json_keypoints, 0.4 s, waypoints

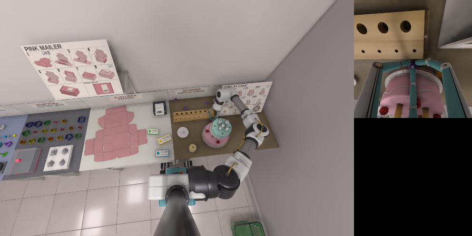R 523 -345 29, -29 7 -96, -45 -89 8, 13, tips 0 -13 200, 12 7 200, -11 6 199. Base. Camera 48 -11 1112, 42 -1 -91, -3 -100 -1
{"arm": {"points": [557.2, -353.1, 144.0, 530.5, -330.4, 28.0, 515.3, -360.1, 30.6], "thumb": [0.0, -13.4, 199.5], "index": [11.8, 6.6, 199.6], "middle": [-10.8, 6.4, 199.4]}, "base": [0.0, 0.0, 0.000]}

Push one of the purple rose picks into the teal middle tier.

{"arm": {"points": [557.8, -353.2, 142.0, 528.4, -334.2, 26.6, 517.0, -356.6, 28.5], "thumb": [0.0, -5.6, 199.5], "index": [5.4, 2.7, 199.6], "middle": [-11.6, 6.9, 199.9]}, "base": [0.0, 0.1, 0.000]}
